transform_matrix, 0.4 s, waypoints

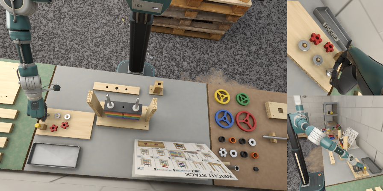R 563 -464 45, 4 -16 -99, 98 18 1, 0, tips 18 36 106, 19 54 108, 6 44 67, -9 40 60, -21 40 54. Base. Camera 719 0 933, -35 7 -93, -8 99 10
matrix: -0.177 0.984 0.035 0.563 0.971 0.180 -0.156 -0.464 -0.159 0.007 -0.987 0.045; gripper: 0.000; thumb: 0.018 0.036 0.106; index: 0.019 0.054 0.108; middle: 0.006 0.044 0.067; ring: -0.009 0.040 0.060; little: -0.021 0.040 0.054
base: 0.000 0.000 0.000

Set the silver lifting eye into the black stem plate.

matrix: -0.176 0.984 0.036 0.564 0.971 0.180 -0.156 -0.458 -0.160 0.007 -0.987 0.085; thumb: 0.018 0.041 0.104; index: 0.020 0.049 0.106; middle: 0.006 0.044 0.064; ring: -0.009 0.041 0.057; little: -0.021 0.041 0.052
